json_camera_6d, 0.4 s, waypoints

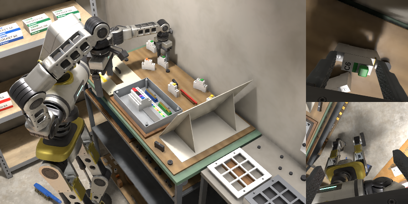R -165 -67 1226, 3 75 66, -19 65 -74, 110. L 61 -272 2146, 3 75 66, 65 48 -58, 64. Base. Camera 1281, -3 -75 -66
{"right": {"position": [-0.165, -0.067, 1.226], "rotation": [0.981, 0.106, -0.162, -0.192, 0.648, -0.737], "gripper": 0.110}, "left": {"position": [0.061, -0.272, 2.146], "rotation": [0.755, -0.446, 0.480, 0.655, 0.485, -0.580], "gripper": 0.064}, "base": [0.000, 0.000, 0.000]}

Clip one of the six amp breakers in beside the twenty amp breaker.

{"right": {"position": [-0.165, -0.067, 1.226], "rotation": [0.981, 0.106, -0.162, -0.192, 0.648, -0.737], "gripper": 0.110}, "left": {"position": [0.061, -0.265, 2.150], "rotation": [0.756, -0.446, 0.479, 0.654, 0.485, -0.580], "gripper": 0.064}, "base": [0.000, 0.000, 0.000]}
